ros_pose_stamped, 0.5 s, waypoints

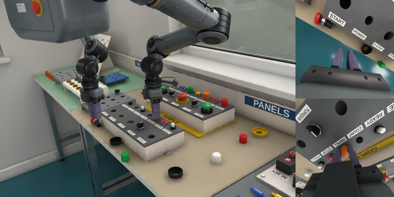R 323 -49 86, 0 1 -100, 63 78 0, 28. L 163 151 99, 0 0 -100, 10 -100 0, 18. Base. Camera -474 -803 601, 66 66 -37, 67 -73 -10
right_pose: {position: {x: 0.3226, y: -0.0486, z: 0.0857}, orientation: {x: -0.333, y: -0.943, z: -0.002, w: 0.002}}
right_gripper: {position: 0.0280}
left_pose: {position: {x: 0.1626, y: 0.1506, z: 0.0990}, orientation: {x: -0.999, y: -0.048, z: 0.001, w: 0.001}}
left_gripper: {position: 0.0177}
base: {forward: 0.0000, left: 0.0000, turn_left: 0.000}

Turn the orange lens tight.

right_pose: {position: {x: 0.3235, y: -0.0498, z: 0.0858}, orientation: {x: -0.780, y: -0.626, z: -0.001, w: 0.005}}
right_gripper: {position: 0.0226}
left_pose: {position: {x: 0.1633, y: 0.1499, z: 0.0990}, orientation: {x: -0.999, y: -0.048, z: 0.001, w: 0.001}}
